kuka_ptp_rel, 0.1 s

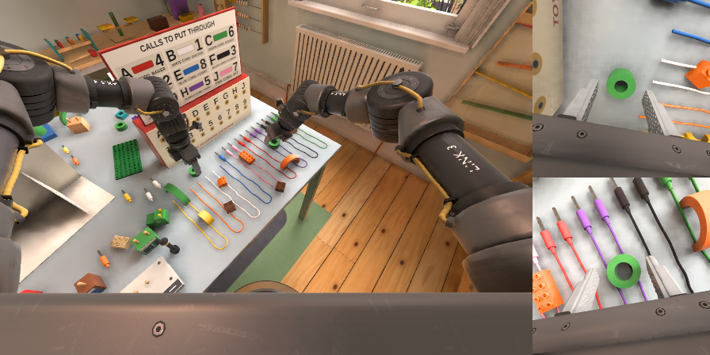R joints 87 3 -118 55 -38 1 -64, 726 -34 44, 41 26 -88, 54 -84 0, 65. L joints 97 26 -127 84 -56 10 -74, 577 271 42, 0 0 -100, -67 -74 0, 61. Torso joints 677. Base. Head 0 55. Camera 122 0 622, 57 0 -82, 0 -100 0

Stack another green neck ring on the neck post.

R: PTP_REL {A1 -0.75, A2 -0.25, A3 -0.16, A4 -0.74, A5 0.49, A6 -0.08, A7 -0.35}
L: PTP_REL {A1 -0.78, A2 -0.04, A3 -0.06, A4 -0.46, A5 0.56, A6 -0.37, A7 -0.36}
